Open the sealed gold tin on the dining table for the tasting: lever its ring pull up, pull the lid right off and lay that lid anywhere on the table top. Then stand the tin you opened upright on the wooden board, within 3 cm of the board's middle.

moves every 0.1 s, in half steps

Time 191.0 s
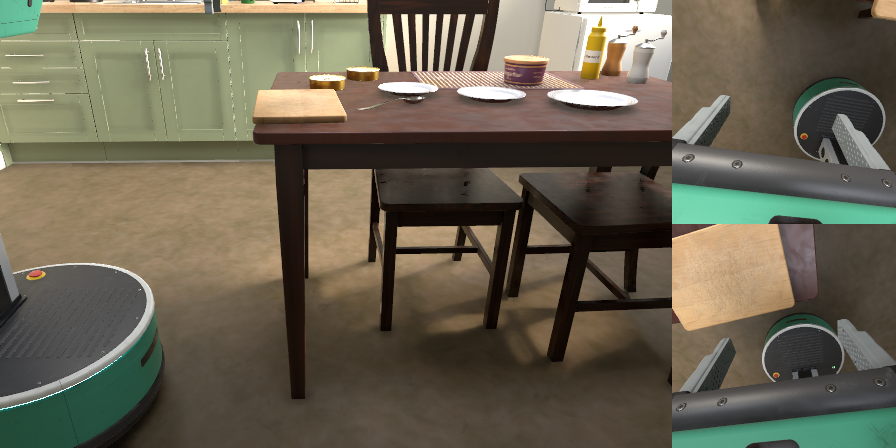C525 R465503521500600500504500400110e428459435 L415515622500600500504500400110e337473671

R498498499 L498498499
R499502497 L498502499
R497514496e501518503 L498514499e504518500
R497530496e501534503 L497528496e504534500
R498542499e501542503 L499540497e504540500
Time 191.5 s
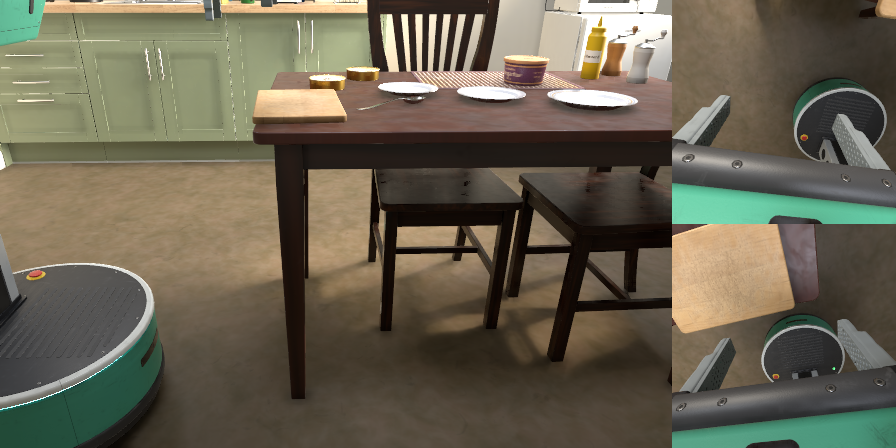C525 R465508521500600500504500400110e428463435 L415520622500600500504500400110e337477671

R498544499e501542503 L498544499e503538499
R496538498e501540503 L498538499e503536499
R497532496e501536503 L497530496e504536502
R499532497e501536503 L497532496e504538500
R499532497e501536503 L498532499e504534500
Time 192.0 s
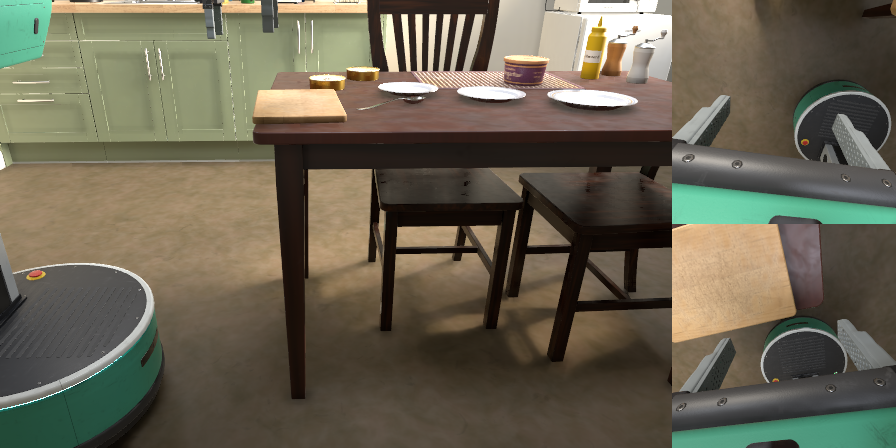C525 R465519521500600500504500400110e428474435 L415531622500600500504500400110e336487671

R498530499e501534503 L498530499e504530500
R496524498e500530504 L498522499e504530500
R496528498e500534504 L499528497e504536500
R499538497e501540503 L499536497e504542500
R499534497e501538503 L498534499e504538500
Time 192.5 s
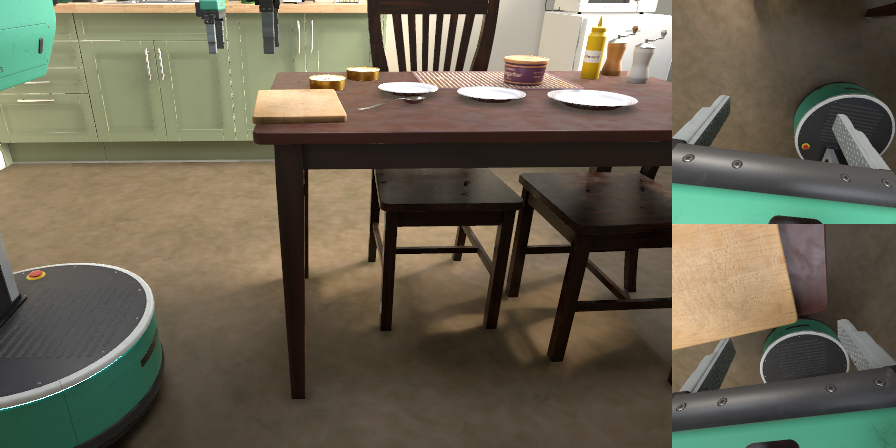C525 R465528521500600500504500400110e428483435 L415540622500600500504500400110e337496671

R498522499e500530504 L496522498e504534500
R496508498e500518504 Le504524500
hold
L498498499
hold
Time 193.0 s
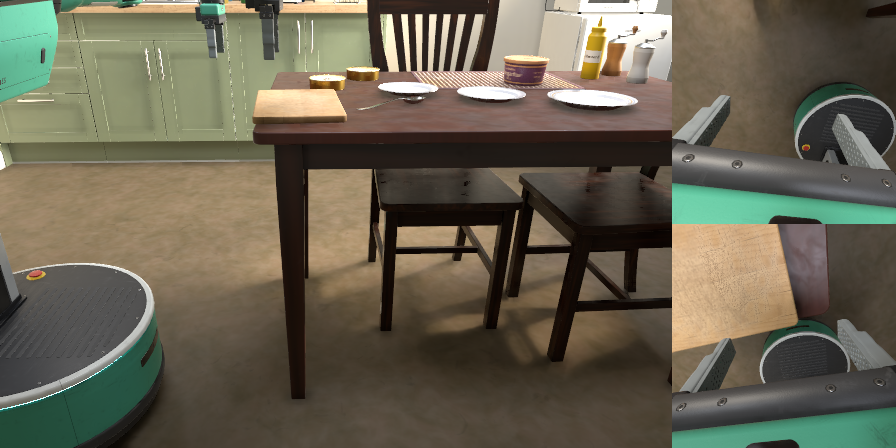C525 R465530521500600500504500400110e428487435 L415542622500600500504500400110e337501671

hold
L547502495
L594506491
L610508491e605524475
L609506492
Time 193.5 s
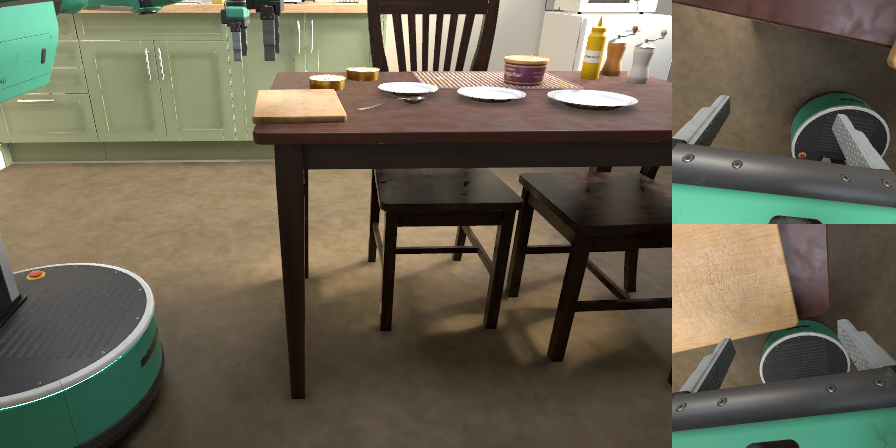C525 R465531521500600500504500400110e428487435 L435544621500600499504499400110e352505668

L609504492
L608506490
L610506491
L610506491e591504448
L610506491
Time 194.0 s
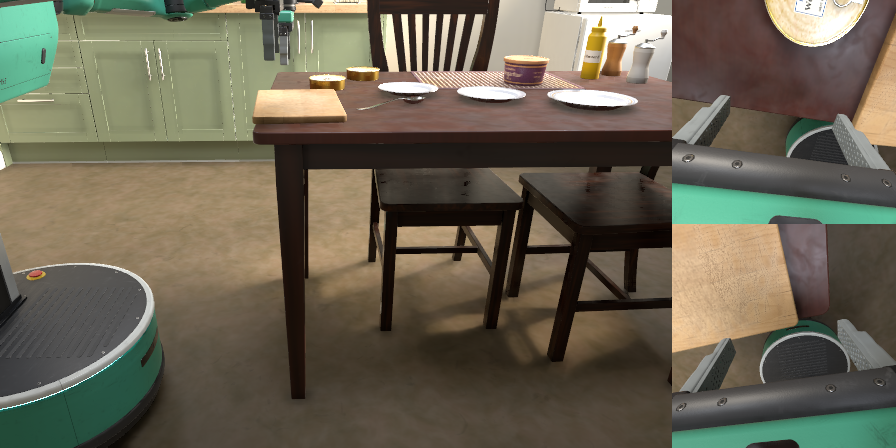C525 R465530521500600500504500400110e428487435 L466546619499600499504499400110e378509656

L607504492
L607504492
L600504492
L564502494504500497500
hold
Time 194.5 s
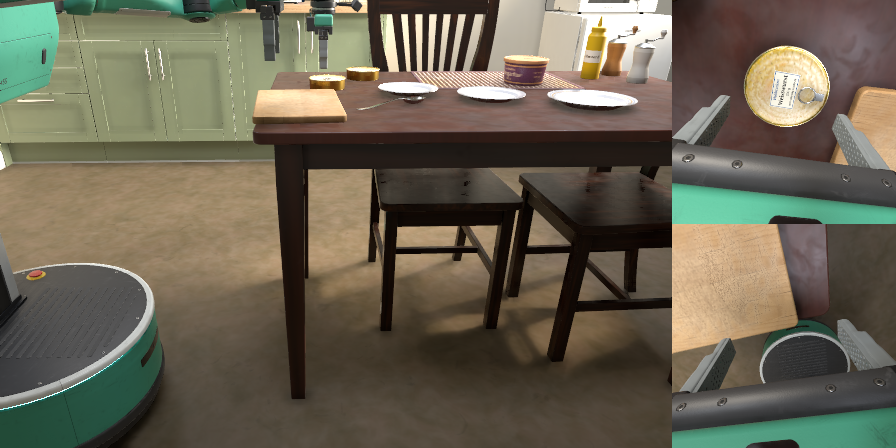C525 R465531521500600500504500400110e428487435 L489548618499600500504500400110e399508639

hold
hold
L499498497500500500500
hold
L505510498
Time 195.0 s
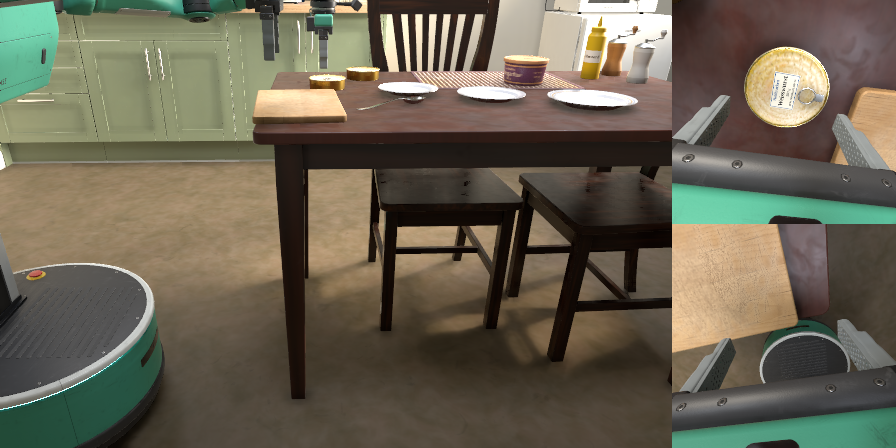C525 R465530521500600500504500400110e428487435 L489548618500600500504500400110e399508639

L515534496
L517548497
L511542496
L501534498e504512493
L496530498e502508496
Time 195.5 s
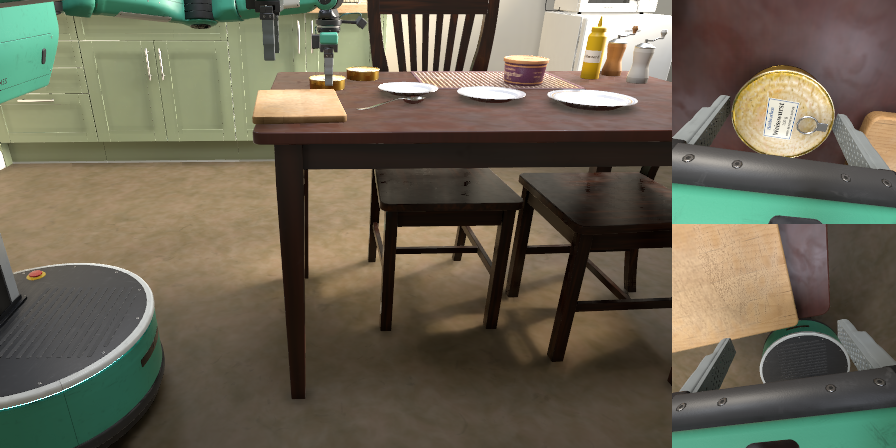C525 R465530521500600500504500400110e428487435 L492560617500600500504500400110e401512636

L498522499500500500460
L499508497500500500460
L498500499501500498460
L498498499501500498490
L498498499500500500490
L498498499500500500490
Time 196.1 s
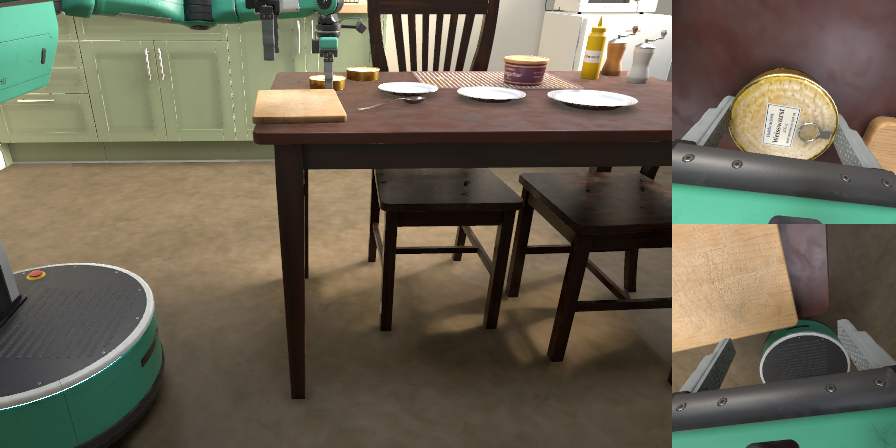C525 R465530521500600500504500400110e428487435 L492562617500600500504500400099e400513636

hold
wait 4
R494508538509482487500 L496488498
R490516578515464474500 L496478498
R484518593517460471500e503514529 L498468499
R485516587519462471500 L499464497
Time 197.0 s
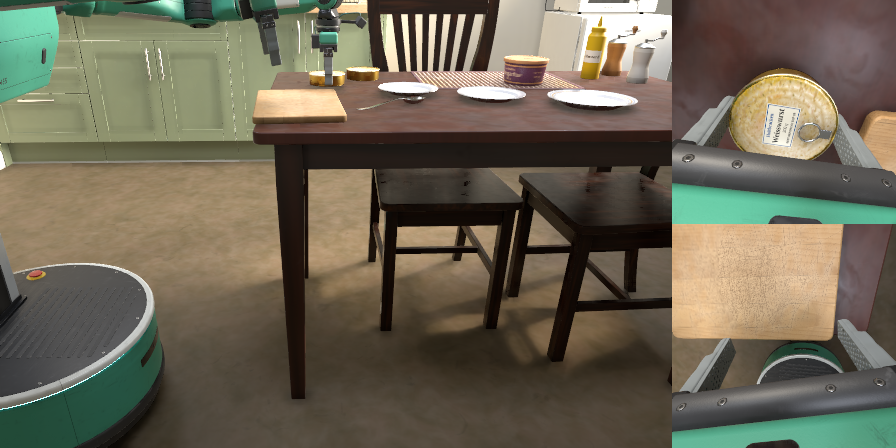C525 R463534537516598513529507405110e429489440 L492558618500600500504500400099e400512636

R490508551512476481500 L499472497
R495500513
hold
L497496496
hold
hold
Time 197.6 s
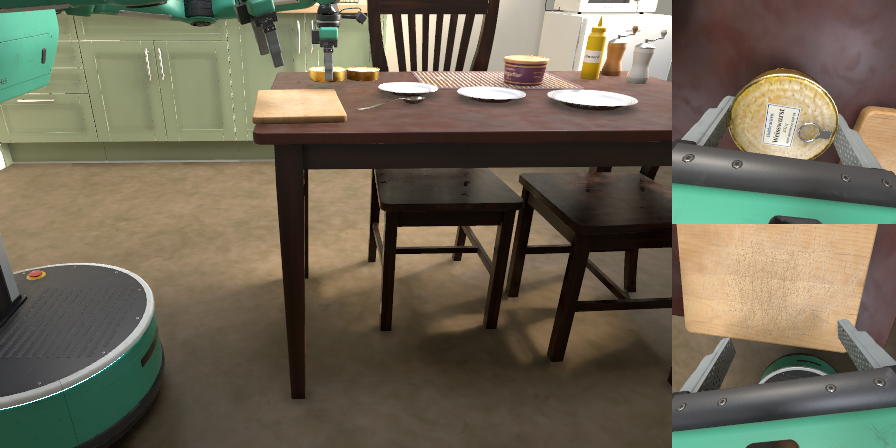C525 R462535542520596517536509407110e429490441 L492556617500600500504500400099e401510636

L496494498
R497498496
L497494496
R497496496 L497494496
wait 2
R494506539509482487500 L475498492500462500500
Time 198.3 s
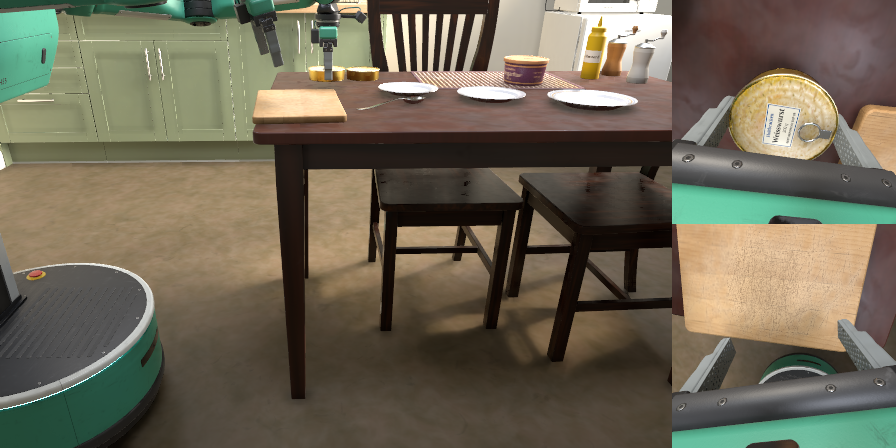C525 R462535541520596517536509407110e429490441 L492555617500600500504500400099e400510636

R487514579518464473500 L453500483500424500500
R481518596518458469500e503528535 L443502480500414500500
R482516594518458469500e502526537 L444500478500414500500
R482516594520458470500e500530536 L444500478500412500500e471510526
R482514594520460470500e500534536 L446500479499412502500e473510522
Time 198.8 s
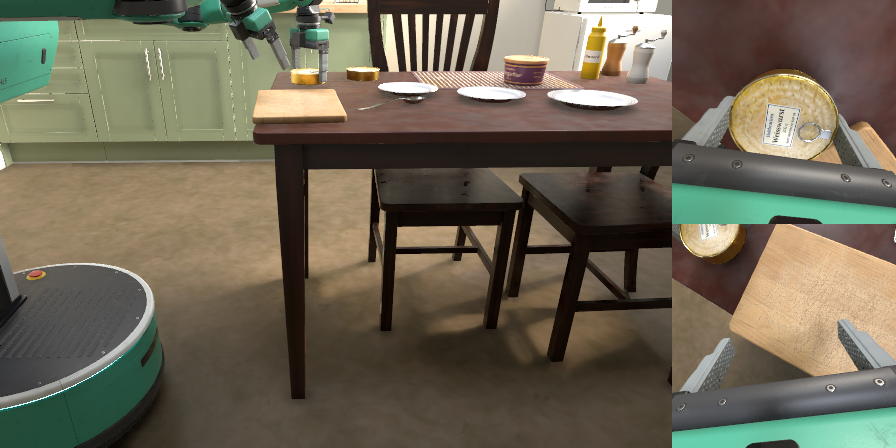C525 R458540566534584542570508429110e429497449 L478557612500600500574500433099e391514645

R479512595520458470500e498538539 L452502480499418502500e478514516
R479512590519460471500e497538537 L459508484500428500500e479514514
R486508554513476482500 L474518489500458500500e487512507
R494500517 L488522494500486500500
L494514495
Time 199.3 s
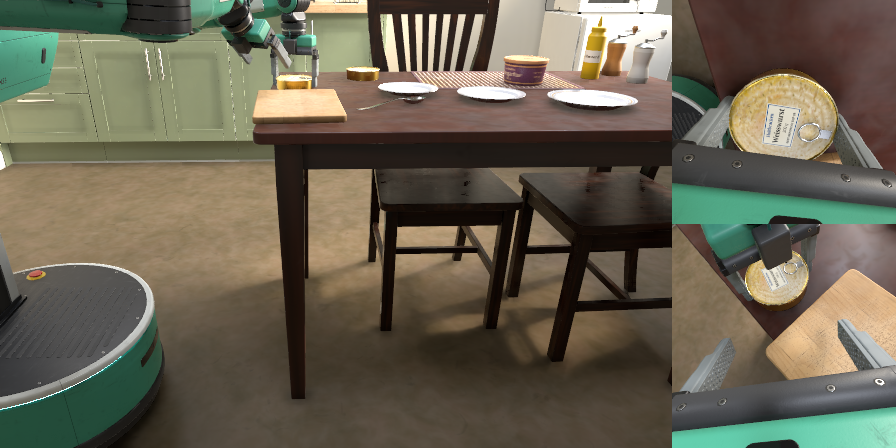C525 R455542584535571561587501450110e429503456 L469561609500600500597500478099e386518649

R496498498501500498500
hold
hold
L498498499500500500511
hold
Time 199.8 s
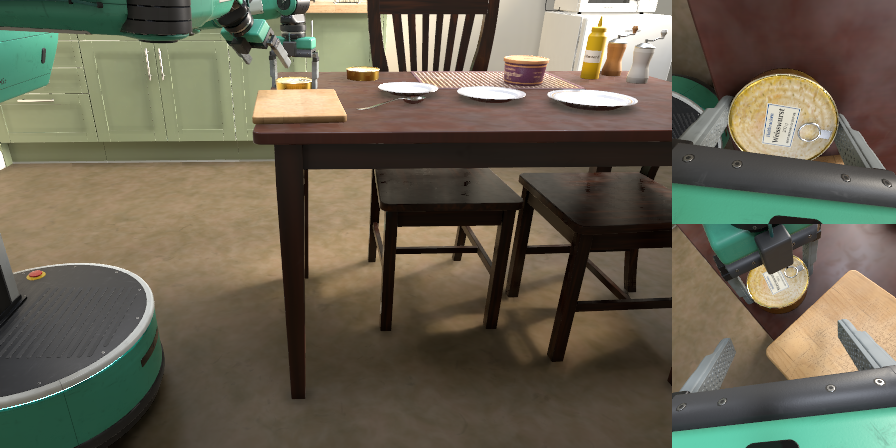C525 R454542584535571561587500450110e429503456 L469562609500600500597500478110e385518649

hold
hold
R500500500 L498492499
R507508513 L501466498
R515516528 L506440496
R519520534 L524442492496500489500
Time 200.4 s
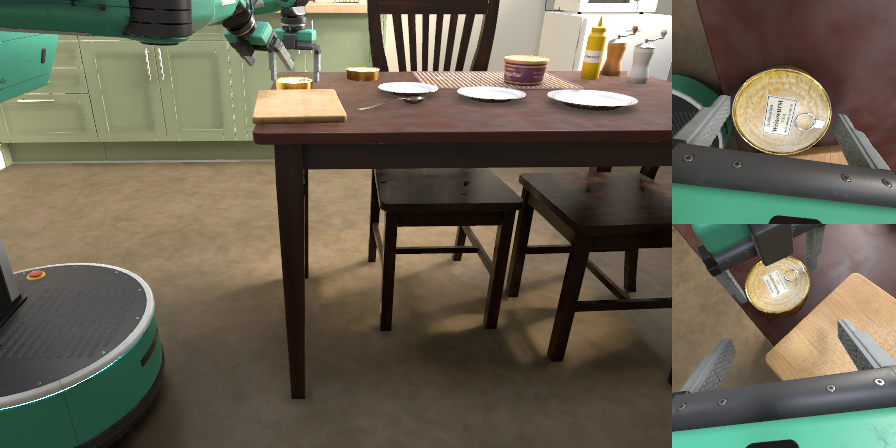C525 R457545587535571561587500450110e428505460 L470555609500600500597500478110e387516649

R519520534 L542456488496500478500
R519520534 L557468484493500470500
R517518529 L561478481494500468500
R510510516 L538488488497500480500
L511494496499500493500
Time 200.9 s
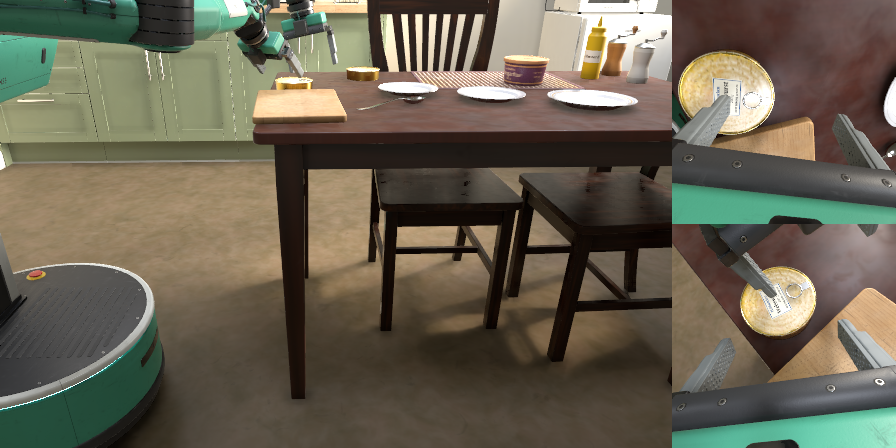C525 R462550595535571561587500450110e426509469 L483548606522597495595477478110e388516647

hold
L498496499
R501500503
R513516522
R525532544
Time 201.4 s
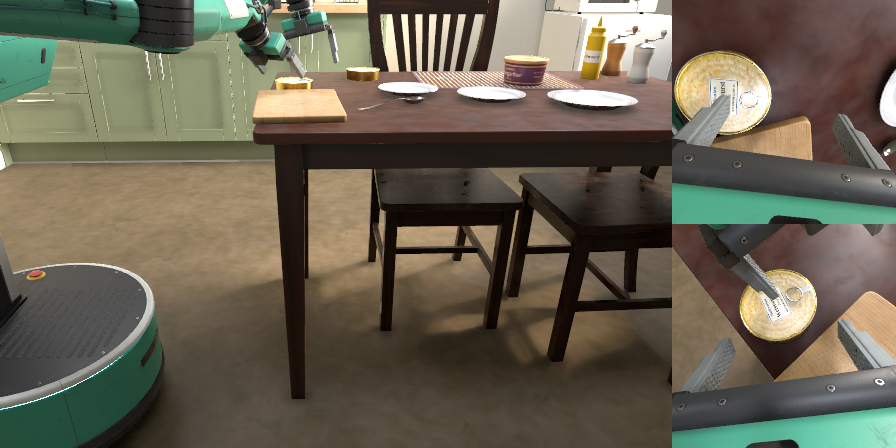C525 R463552598535571561587500450110e426510472 L483548606523597495595476478110e388516647

R526536547
R522532540
R520526535e476514555
R516522530500500500460e477510551
R508514515500500500460 Le503496499
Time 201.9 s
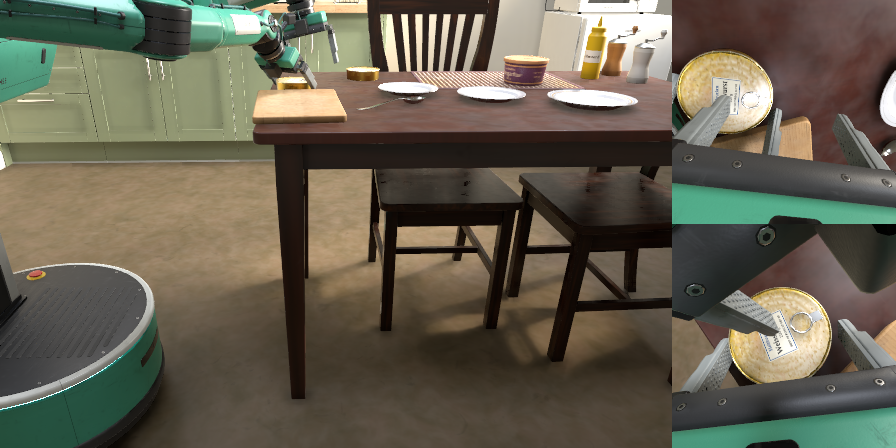C525 R470561609535571561587500450109e420514487 L483548606523597495595476478110e388516647

R501502503500500500460
R500500496501500498490
R499500497501500498490
R499500497498502499490
hold
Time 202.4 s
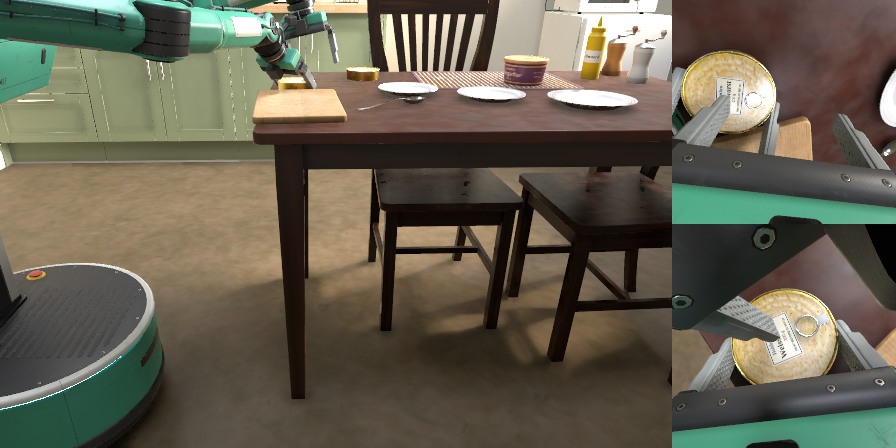C525 R470561610535570562587501450100e419515488 L483548606523597495595476478110e388515648

hold
hold
hold
L502512492500504500500
L505524489500508500500
L506526492
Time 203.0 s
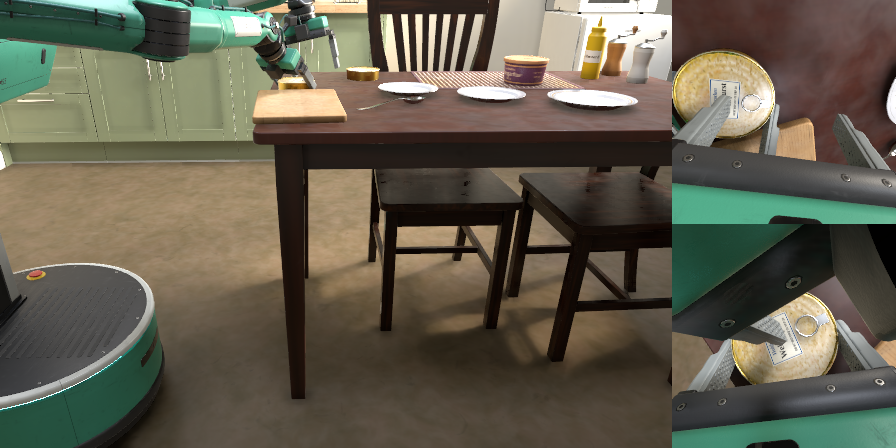C525 R470561610535571562587501450100e419514488 L484551605523597494594476475110e389516647

L503518495
L497508496
L497504496
hold
hold
L504502496
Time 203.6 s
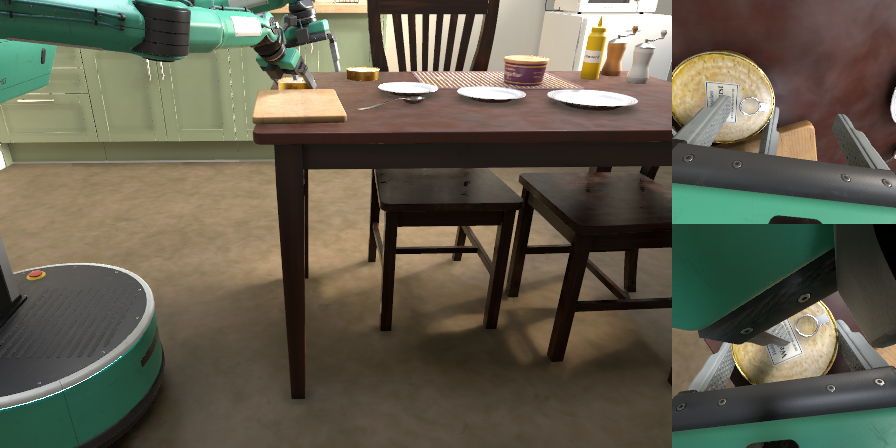C525 R470561610535571562587501450100e419514488 L485553604522597494594477475110e389517646

L510502494
L514502494
L514502494
L516502495
L517502493
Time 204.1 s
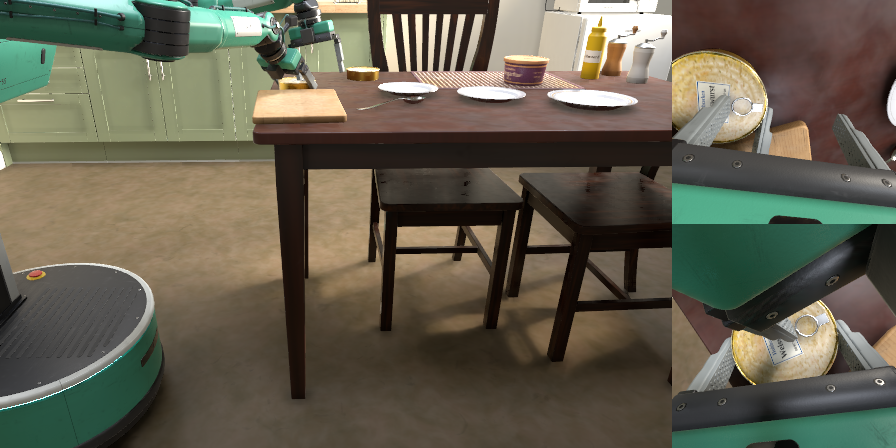C525 R471561609535571561586501449100e419514488 L488553604521598494594478475110e392517644

L517502493
L518500491
L520498492
R484500505500496500500 L522498491
L523498489
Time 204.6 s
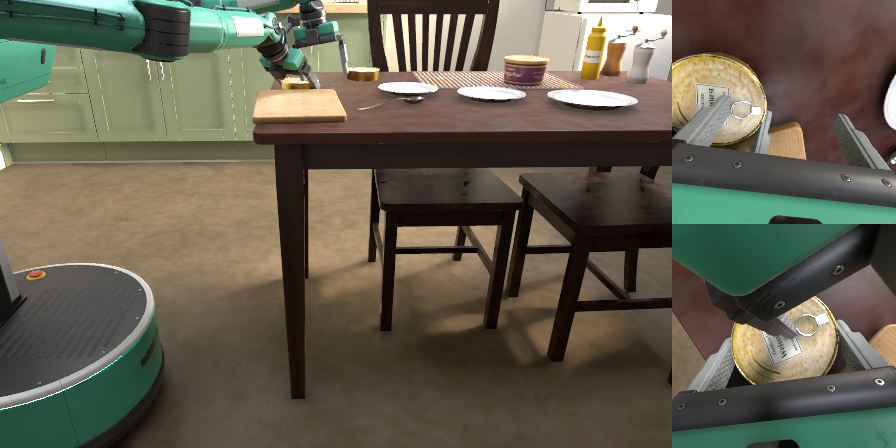C525 R473561608537571561586500448100e419514488 L490553603519598495595480475110e395517641

R478500509 L524498488
L522498488
L506500496
hold
hold
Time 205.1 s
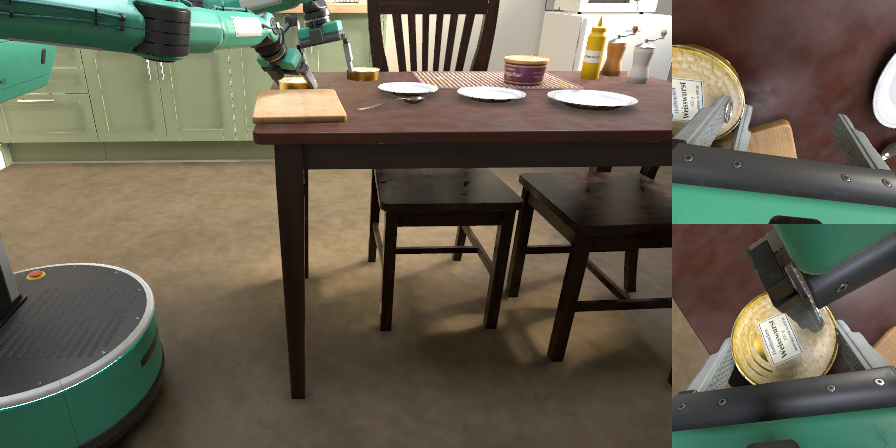C525 R471561610536570561586500450100e419514488 L493553602522597494594477475110e396517640

L486500502501500503478
L473500504503500508460
L469500504502498510460
L469502504504500511460e495494506
L470504505504500513471
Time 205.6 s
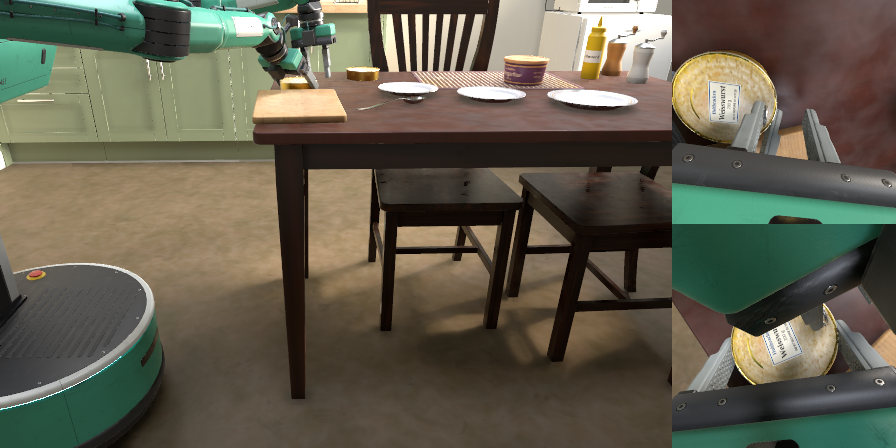C525 R471561609536570561586500450100e419514488 L485555604512599497596488474033e394516642

L476504503503500513472
L479502503503500508500
L483502503501500503485
L488500501
hold
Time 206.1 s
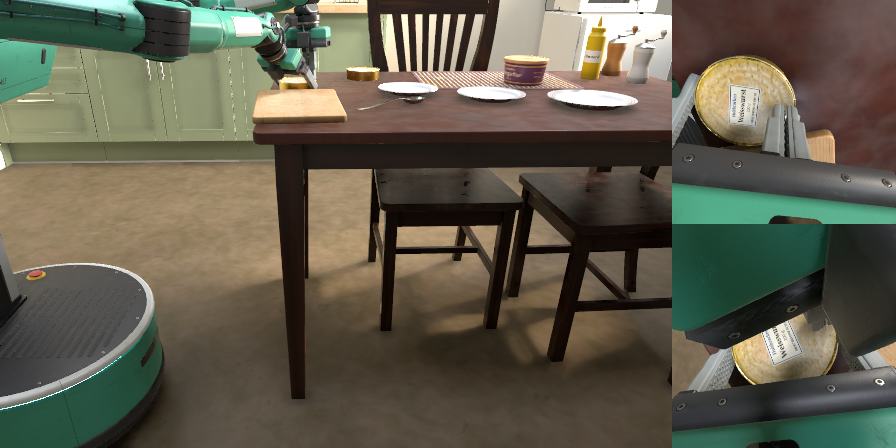C525 R471561609535570561587500450100e419514488 L481556605506600499596494474001e393516643

hold
L504496496
L509496496
L514496494499498497500
L515496492
L516494490
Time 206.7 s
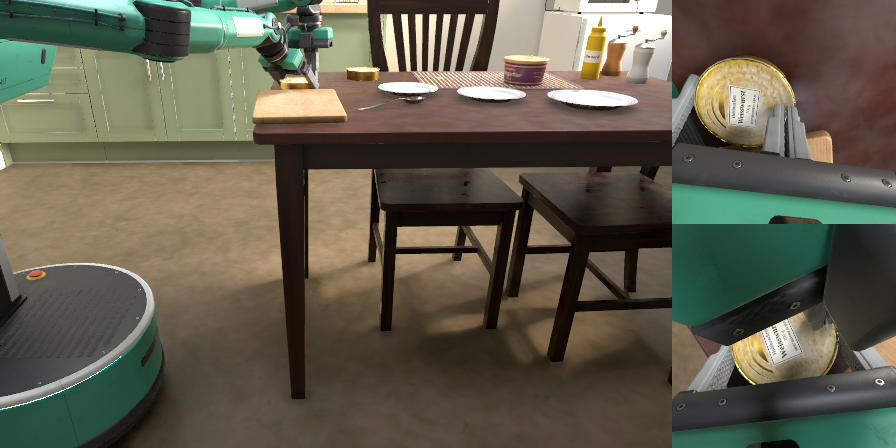C525 R472561609536570561586500450100e419515488 L482556605504600499596495474001e394516642

L518492491
hold
hold
hold
hold
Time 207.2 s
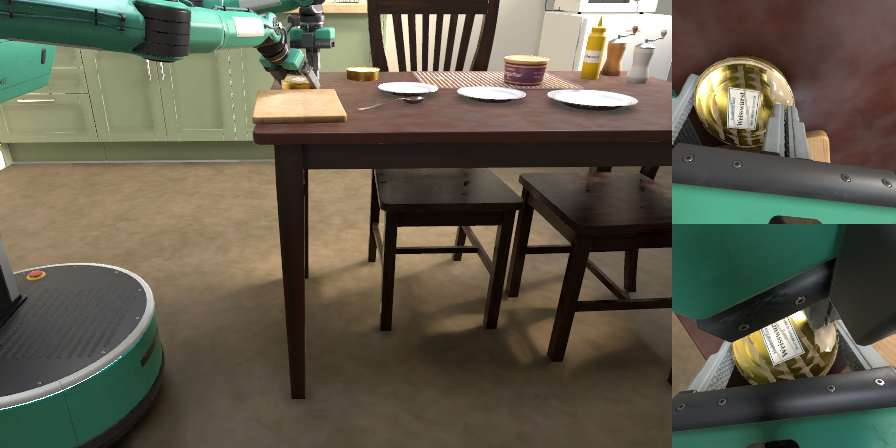C525 R472561609536570561586500449100e419514488 L483556605503600499596497474001e396516641

hold
hold
hold
hold
L505494494500498500500
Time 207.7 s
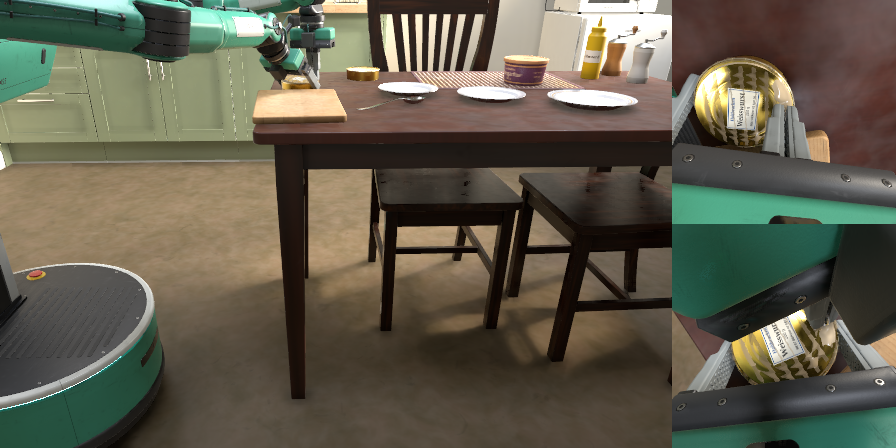C525 R473561609536570561586500449100e419514488 L483556605503600499597496474001e396516641

L500494496502498505500
L497494496503500508500
L492492498502500510500
L489494499503498508500
L489496499502500505500
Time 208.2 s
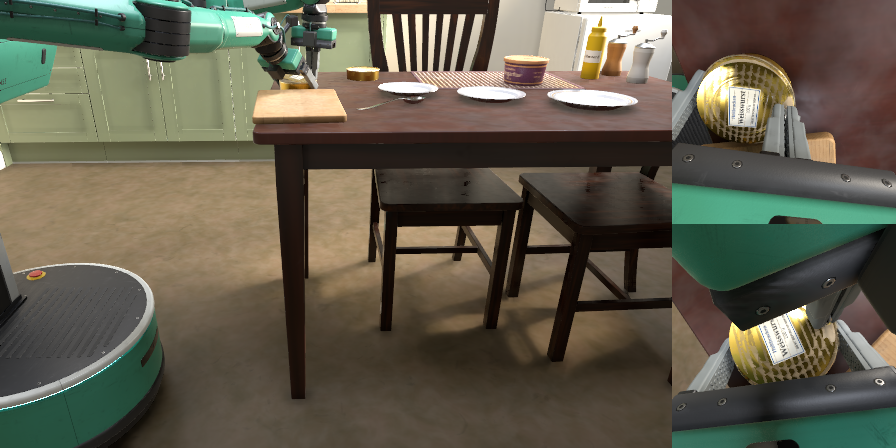C525 R471561609536570561586500449100e419514488 L481555605494600502597506475001e398515638

L489496499
hold
L496496500
L496494500
L498492499
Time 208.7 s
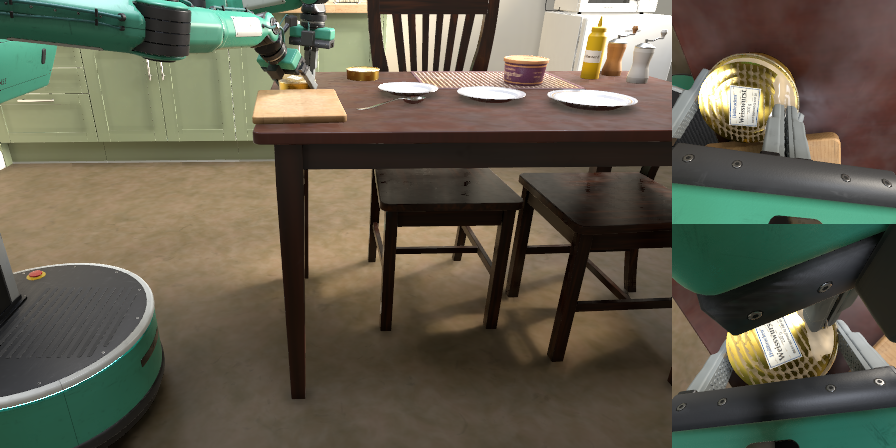C525 R471561610536570561586500450100e419514488 L480555605493600502596507474001e398515639

L498492499
hold
hold
hold
hold
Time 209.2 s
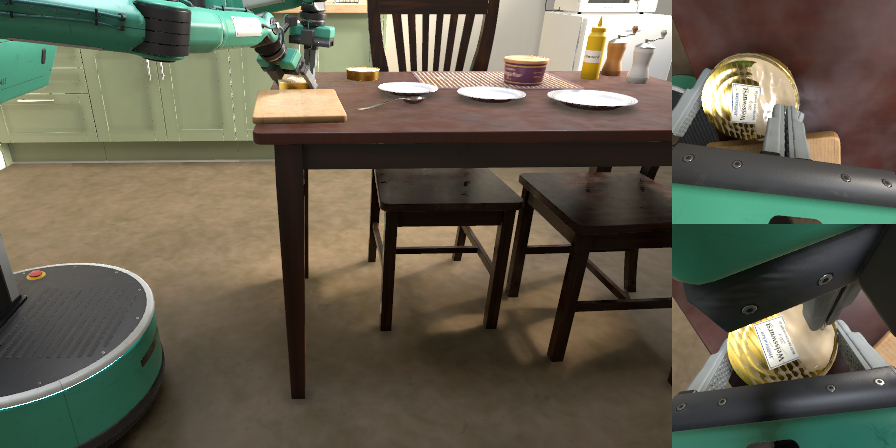C525 R470561610535570561587500450100e419514488 L480554605493600502596507474001e398514639

hold
hold
hold
hold
hold
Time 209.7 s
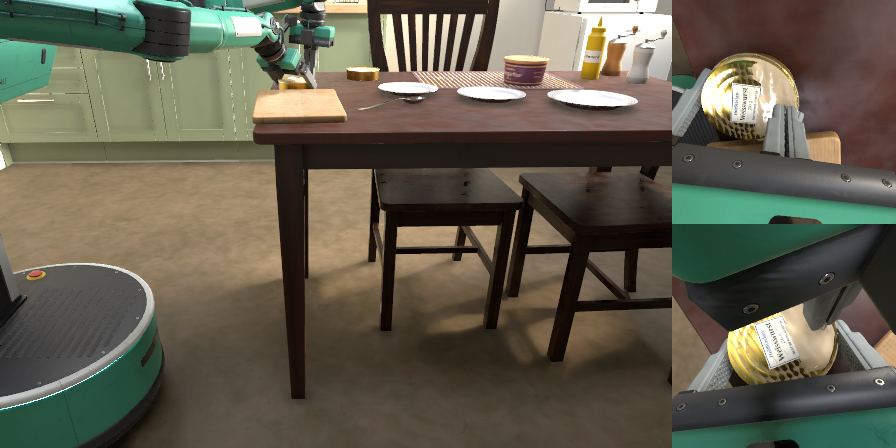C525 R470561610535570562587500450100e419514488 L480554605493600502596507474001e398514639

hold
hold
hold
L499498497500498500510
L499498497500498500507
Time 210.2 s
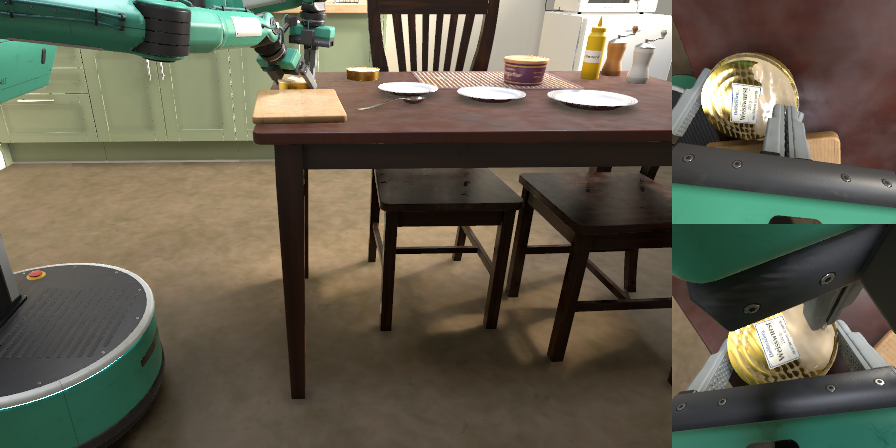C525 R470561610535570561587500450100e419514488 L480554605493600502596508475005e398514639

hold
hold
L496500500
L496504500
L496506500
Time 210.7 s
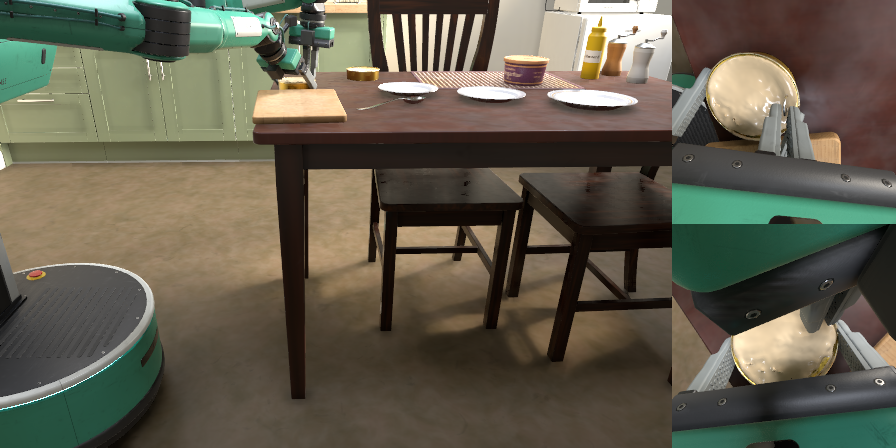C525 R470561610535570562587500450100e419514488 L479555605493600502597507475007e398515639

L496508500
L496510498
L496508498
L496508498
hold
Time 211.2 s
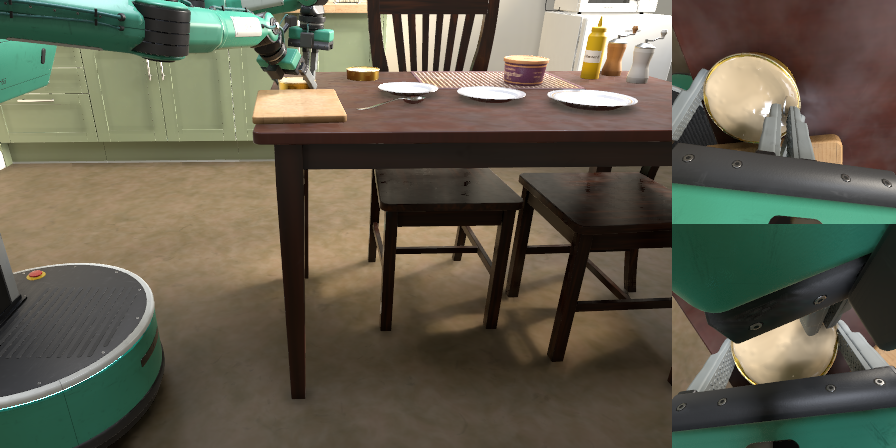C525 R470561610535570562587500450100e419515488 L479556605493600502597507475007e397515639

hold
hold
hold
L497500501502502501509
L497494501501500498500
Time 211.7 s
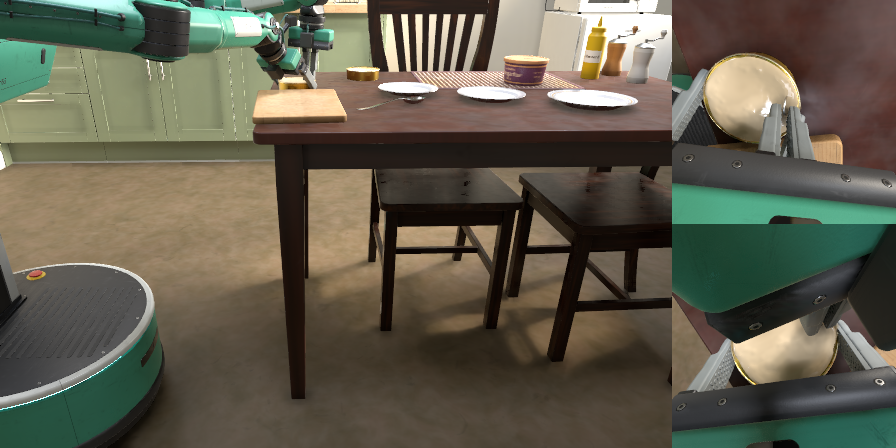C525 R470561610535570562587500450100e419515488 L479556605493600502596507474011e397515639

L501494503497492487500
L503494504496486478500e473502527
L502494505494484472500
L502496505496484473500
L501498503497490483500
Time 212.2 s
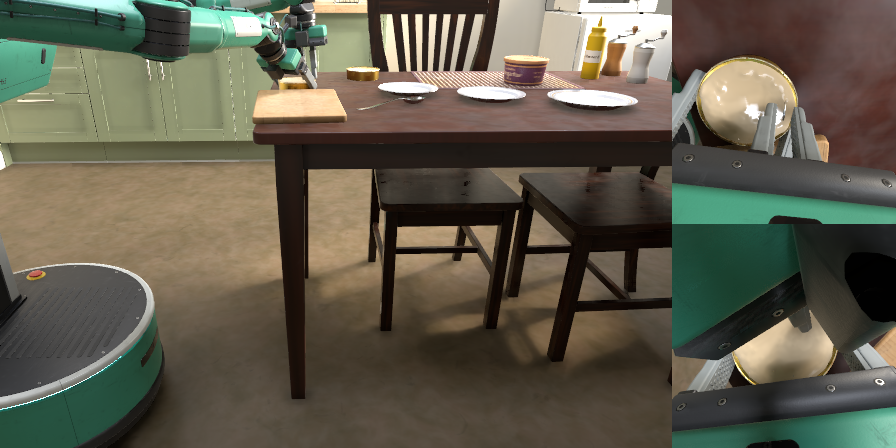C525 R470561610535570561587500450100e419514488 L480555607513599499598487486016e389517646

hold
hold
hold
hold
hold
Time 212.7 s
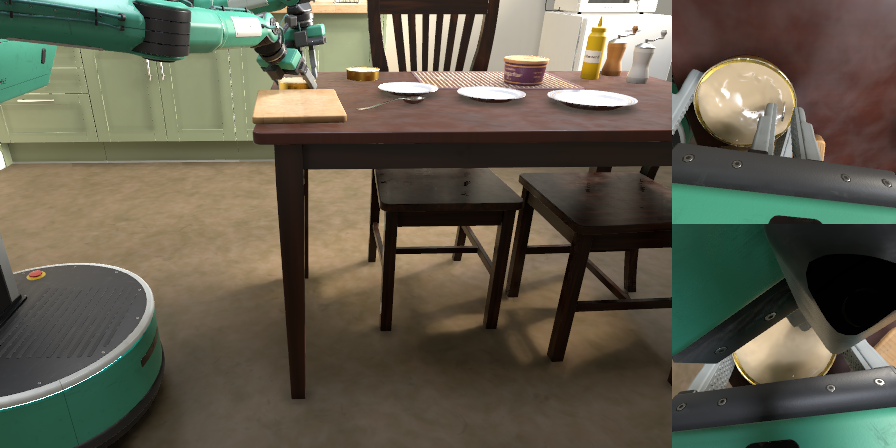C525 R470561610535570562587500450100e419514488 L480555607515599498598485487016e388517647

hold
hold
L498502499500500500497
L498504499
L499504497
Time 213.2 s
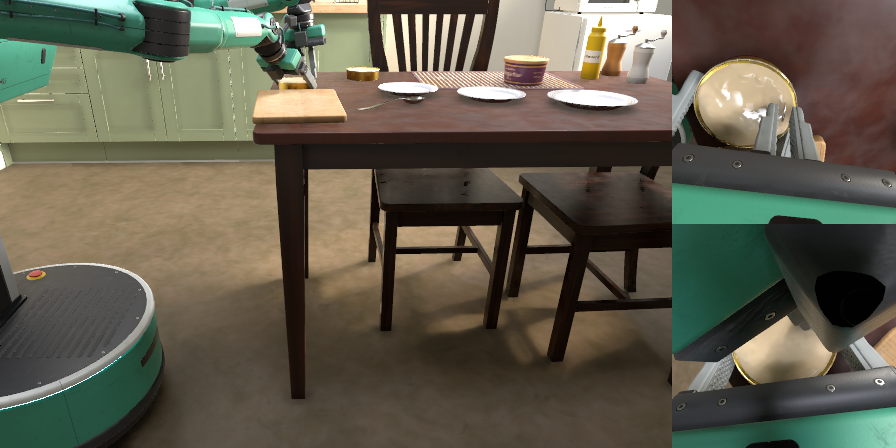C525 R470561610535570562587500450100e419515488 L480556607515599498598485487013e388517647

L499502497501500498497
hold
L499502497501498498497
hold
L499502497501500498497
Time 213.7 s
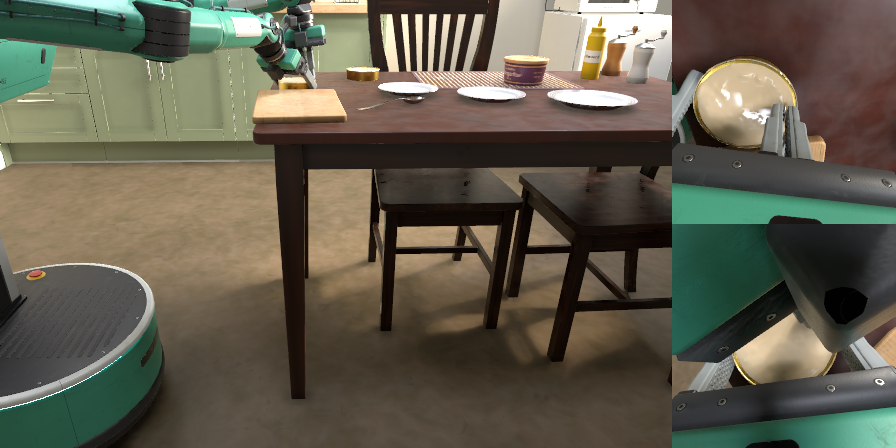C525 R470561610536570562587500450100e419515488 L480556607515599498598485488004e388517647

hold
hold
hold
hold
L500502500503500499507
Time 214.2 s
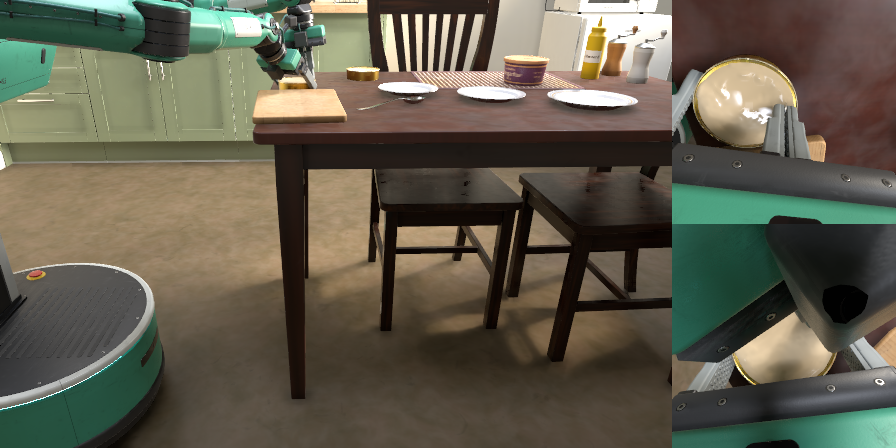C525 R470561610536570562587500450100e419515488 L480556607515599497598485487001e388517647

hold
L500500500
L500498500503498504500
L501496498504498506500
L501496498504500506500
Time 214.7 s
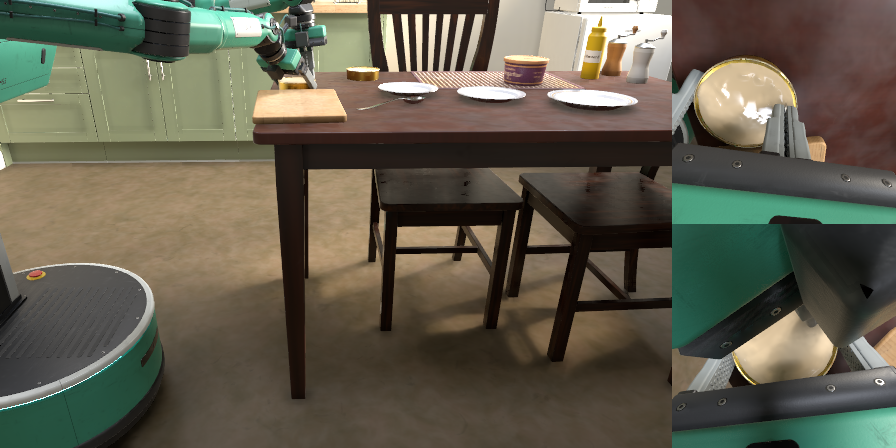C525 R470561610535570562587500450100e419515488 L480556607512599498599488488002e390517646

L501494498502500505500
L501494498501500507500
L499494497
L499496497501500503507
hold
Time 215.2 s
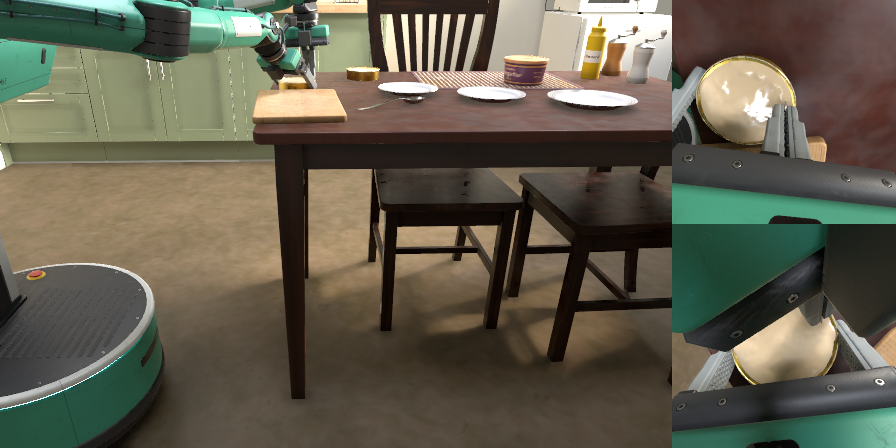C525 R470561610535570562587500450100e419514488 L480555607506600499599494488002e392516644

hold
L498498499
hold
hold
hold
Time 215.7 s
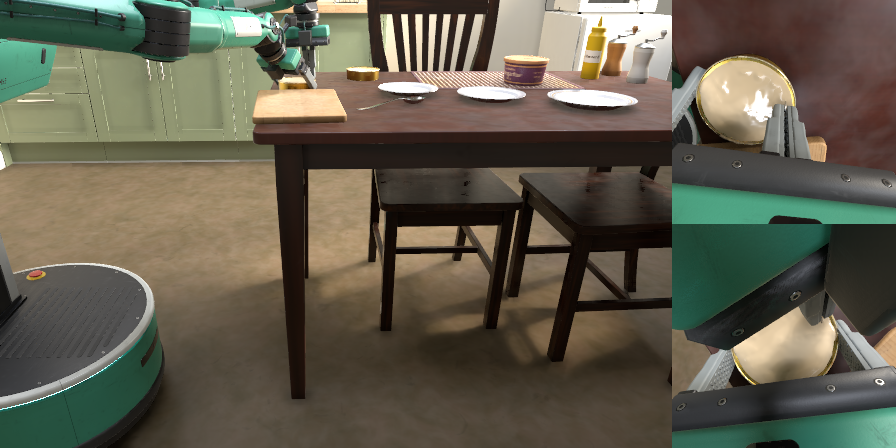C525 R470561610535570562587500450100e419514488 L480555607506600499599494487002e392516644

hold
L500500500
hold
hold
hold
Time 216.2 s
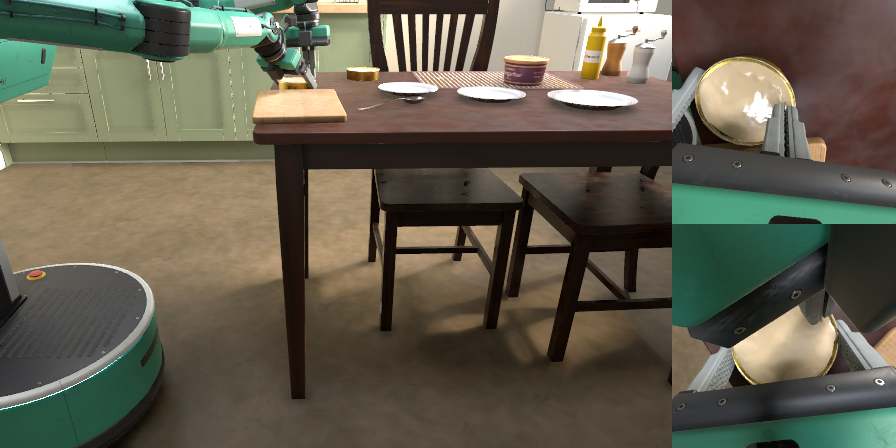C525 R470561610535570562587500450100e419514488 L480555607506600499599494488002e392516644

hold
hold
hold
L498498499501500498510
L498498499501500498505
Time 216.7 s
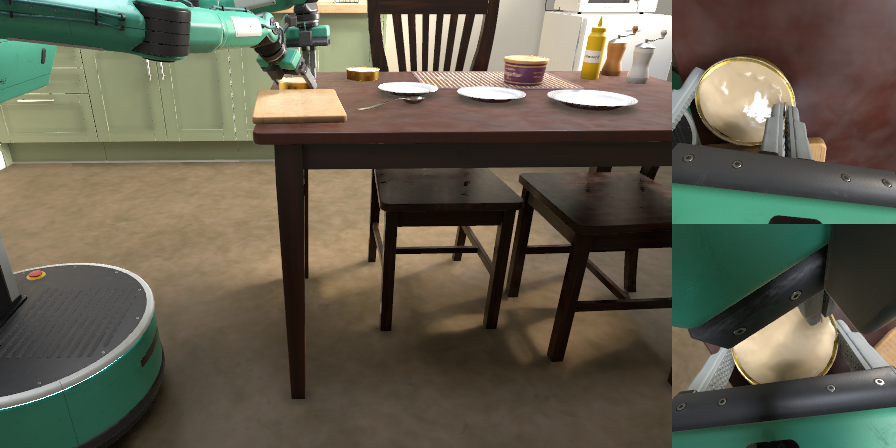C525 R470561610535570562587500450100e419514488 L480555607507600499599493488011e392516644

L498500499500500500497
L499502497501500503500
L499502497500500504500
L501500498501500507497
L500500500502500510500
